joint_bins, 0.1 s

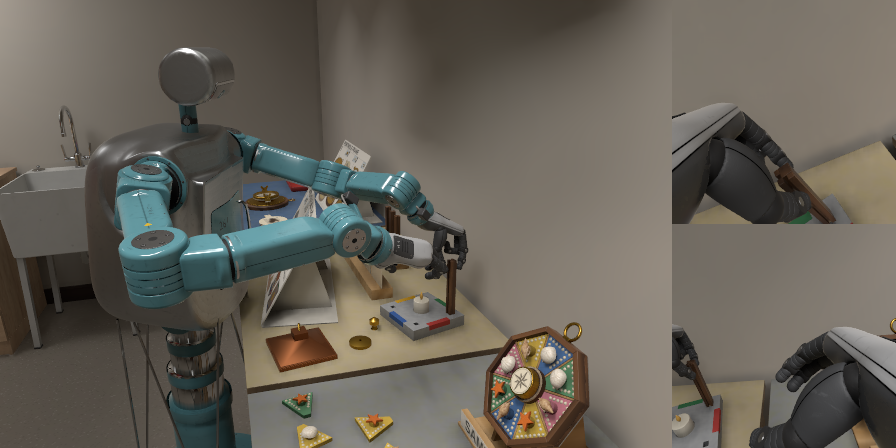R joints 82 65 -74 100 -84 38 -135, 566 -220 252, 0 71 -71, 100 0 0, 52, tips 16 13 124, 21 80 125, 4 80 125. L joints 78 2 -68 60 26 -83 89, 665 27 154, 13 -18 -98, -84 -54 -1, 15, tips 15 -25 124, 15 -65 125, 6 -44 66. Torso joints 305. Base. Camera 566 -1136 648, -14 94 -32, 99 14 -4

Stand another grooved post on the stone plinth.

128 128 128 128 128 128 128 139 128 128 128 128 128 128 128 128 128 128 128 128 128 128 128 128 42 128 127 128 128 128 128 128 128 130 128 128 128 128
